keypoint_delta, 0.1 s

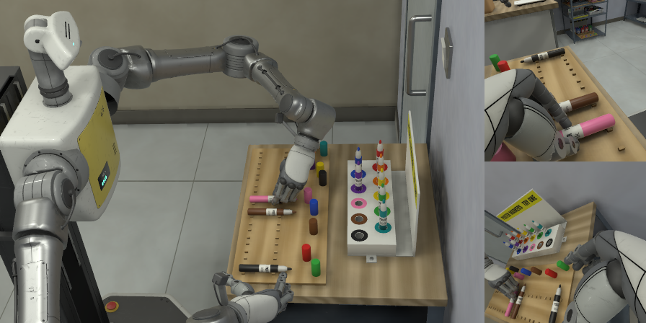R -84 1092 982, -18 32 93, 94 34 6, 104, tips 9 -10 133, 25 112 135, 6 113 135, -11 113 131. L -34 1242 1389, -44 89 5, 13 0 99, 5, tips 16 -36 135, 17 -66 136, 7 -47 77, -10 -43 69. Base. Camera 1269, -6 63 78, 100 10 0

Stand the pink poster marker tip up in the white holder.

R500500500t500500500i500500500m500500500r500500500 L499493501501502494502502503t500496499i500503499m500500500r500500500
